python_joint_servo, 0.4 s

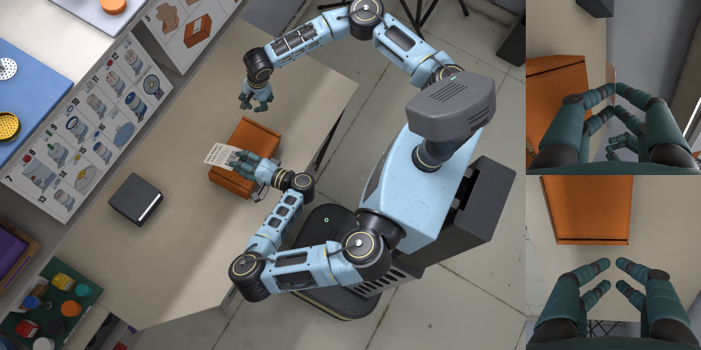R joints 89 27 -105 80 92 -75 52, 527 -115 145, 0 0 -100, 100 3 0, 6, tips 18 -11 131, 19 11 131, -19 11 131, -19 -12 131. L joints 59 37 -108 122 156 89 106, 478 88 164, 95 -2 -31, 31 0 95, 0, tips 19 8 130, 19 -4 129, -19 -4 130, -19 7 130. Torso joints 831. Base. Camera 225 529 1491, 12 -31 -94, -88 -48 5
right.servo_j([1.552, 0.463, -1.831, 1.398, 1.603, -1.303, 0.905])
right.gripper.move(0.006)
right.move_thumb(0.018, -0.011, 0.131)
right.move_index(0.019, 0.011, 0.131)
right.move_middle(-0.019, 0.011, 0.131)
right.move_ring(-0.019, -0.012, 0.131)
left.servo_j([1.029, 0.650, -1.887, 2.123, 2.721, 1.547, 1.848])
left.gripper.move(0.000)
left.move_thumb(0.019, 0.008, 0.130)
left.move_index(0.019, -0.004, 0.129)
left.move_middle(-0.019, -0.004, 0.130)
left.move_ring(-0.019, 0.007, 0.130)
torso.move(0.831)
base.move(0.000, 0.000, 0.000)

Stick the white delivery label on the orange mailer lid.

right.servo_j([1.552, 0.463, -1.831, 1.397, 1.603, -1.303, 0.904])
right.gripper.move(0.007)
right.move_thumb(0.018, -0.012, 0.131)
right.move_middle(-0.019, 0.012, 0.131)
left.servo_j([0.740, 0.345, -1.669, 1.952, 2.619, 1.655, 1.640])
left.move_thumb(0.019, 0.000, 0.126)
left.move_index(0.019, 0.009, 0.122)
left.move_middle(-0.019, 0.010, 0.122)
left.move_ring(-0.019, -0.010, 0.121)
